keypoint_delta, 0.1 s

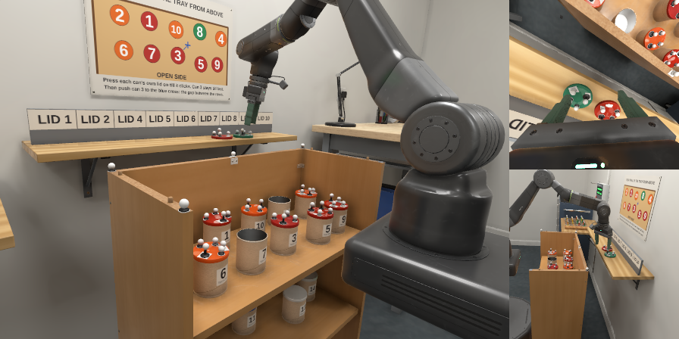R -11 66 1062, -17 99 3, -18 0 -98, 88. Base. Camera 390, 1 22 98, 100 -4 0

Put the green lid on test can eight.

R480503536501499503498500503 B500500500
